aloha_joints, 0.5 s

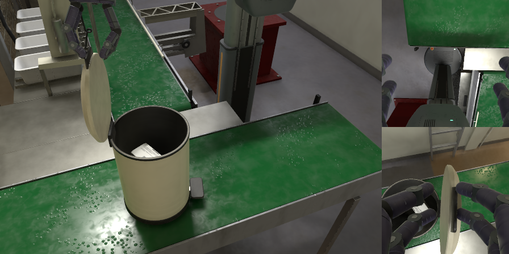R joints -4 94 31 56 -96 83 -113, 565 -833 1472, 49 -22 -84, -23 -97 11, 30, tips 22 -25 176, 22 25 176, -22 25 176, -22 -24 176. L joints 145 25 -111 89 -41 97 -32, 452 -23 1556, 0 0 -100, 0 -100 0, 151, tips 22 88 176, 22 -88 176, -22 -88 176, -22 88 176. Torso joints 868. Camera 1318 -864 1864, -69 27 -67, 36 93 0
[2.535, 0.435, -1.943, 1.557, -0.723, 1.697, -0.563, 1.00, 0.022, 0.088, 0.176, 0.022, -0.088, 0.176, -0.022, -0.088, 0.176, -0.022, 0.088, 0.176, -0.062, 1.640, 0.541, 0.983, -1.681, 1.445, -1.965, 0.20, 0.022, -0.025, 0.176, 0.022, 0.025, 0.176, -0.022, 0.025, 0.176, -0.022, -0.024, 0.176, 0.868]

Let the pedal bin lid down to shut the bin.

[2.535, 0.435, -1.944, 1.557, -0.724, 1.696, -0.564, 1.00, 0.022, 0.088, 0.176, 0.022, -0.088, 0.176, -0.022, -0.088, 0.176, -0.022, 0.088, 0.176, 0.005, 1.544, 0.544, 1.287, -1.940, 1.506, -1.837, 0.20, 0.022, -0.025, 0.176, 0.022, 0.025, 0.176, -0.022, 0.024, 0.176, -0.022, -0.024, 0.176, 0.868]
